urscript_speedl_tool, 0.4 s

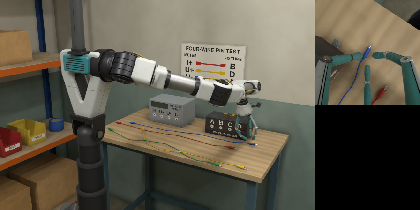R 494 666 1642, 28 96 9, -44 21 -87, 28, tips 0 -20 200, 18 10 200, -18 10 200. Base. Camera 716, 0 28 96, 100 0 0

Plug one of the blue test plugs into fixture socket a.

speedl(in_tool([0.002, 0.000, 0.070, 0.00, 0.00, 0.00]), a=5)
rq_move(240)
set_thumb([0.000, 0.025, -0.006])
set_index([-0.028, -0.015, -0.006])
set_middle([0.028, -0.015, -0.006])
set_base([0.000, 0.000, 0.000])
